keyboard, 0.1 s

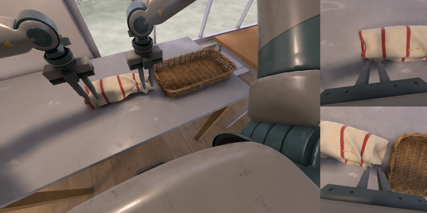R -57 389 385, 0 100 0, 92 0 39, 26. L -294 387 308, 0 100 0, 92 0 40, 26. Base. Camera 453, 0 83 56, 100 0 0

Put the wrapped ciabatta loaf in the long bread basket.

R> a1 r7 s1 L> r4 s1
